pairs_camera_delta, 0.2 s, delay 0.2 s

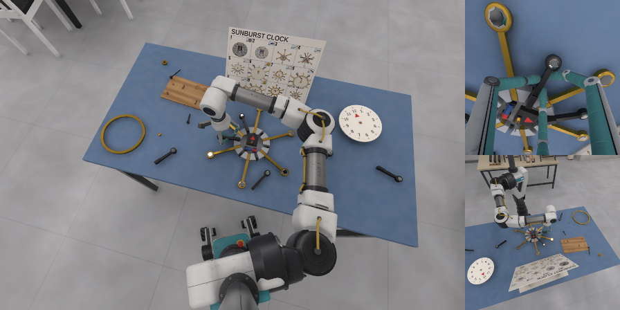R -23 -83 1010, 15 33 93, 25 -92 29, 19, tips 0 -10 197, 16 9 200, -16 10 200. Base. Camera 1753, 0 -36 -93

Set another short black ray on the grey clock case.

position x=+1 y=-1 z=-1 grip=+6 thumb thumb_x=+0 thumb_y=-4 thumb_z=+0 index index_x=+2 index_y=+0 index_z=+0 middle middle_x=-3 middle_y=+1 middle_z=+1 | base forward=+0 left=+0 turn_left=+0.0
